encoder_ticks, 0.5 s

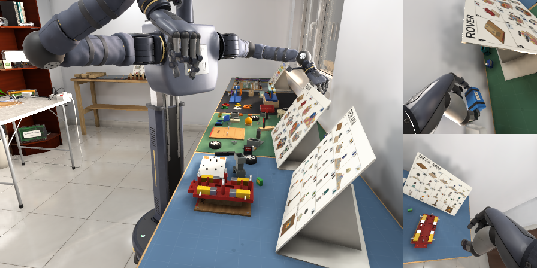R joints 88 77 -57 116 88 -84 25, 470 -330 1143, 0 0 -100, 97 26 0, 16, tips 15 25 124, 15 69 126, 6 44 74, -10 40 66, -22 39 59. L joints 99 118 -105 99 105 -48 -57, 333 632 928, 12 25 -96, -91 42 0, 32, tips 15 -16 124, 16 -80 125, 6 -45 63, -10 -43 56, -22 -42 51. Torso joints 680. Base. Camera 980 -721 1216, -71 62 -33, 66 75 0
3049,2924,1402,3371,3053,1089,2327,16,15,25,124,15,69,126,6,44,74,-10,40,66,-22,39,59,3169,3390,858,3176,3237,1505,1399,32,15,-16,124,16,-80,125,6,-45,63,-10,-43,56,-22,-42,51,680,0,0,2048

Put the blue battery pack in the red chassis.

3047,2925,1401,3372,3053,1090,2327,16,15,25,124,15,68,126,6,44,74,-10,40,66,-21,40,59,3154,3377,1096,3220,3250,1293,1480,17,19,-51,114,19,-45,115,6,-44,63,-10,-44,56,-21,-42,51,681,0,0,2048
